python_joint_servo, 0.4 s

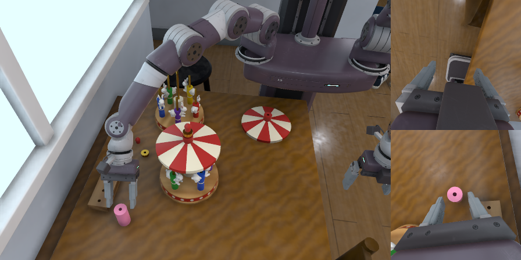R joints 41 66 18 47 49 33 96, 594 -523 74, 57 6 -82, 10 -100 -1, 56. L joints -6 30 27 90 0 33 6, 467 144 127, 0 0 -100, 0 -100 0, 94. Torso joints 706. Base. Camera 982 -248 829, -67 -11 -73, -16 99 0
right.servo_j([0.707, 1.155, 0.313, 0.816, 0.853, 0.584, 1.672])
right.gripper.move(0.056)
left.servo_j([-0.108, 0.520, 0.479, 1.569, 0.000, 0.574, 0.108])
left.gripper.move(0.094)
torso.move(0.706)
base.move(0.000, 0.000, 0.000)

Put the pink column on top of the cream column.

right.servo_j([0.691, 1.249, 0.268, 0.748, 0.835, 0.583, 1.707])
left.servo_j([-0.108, 0.519, 0.479, 1.570, 0.000, 0.573, 0.107])
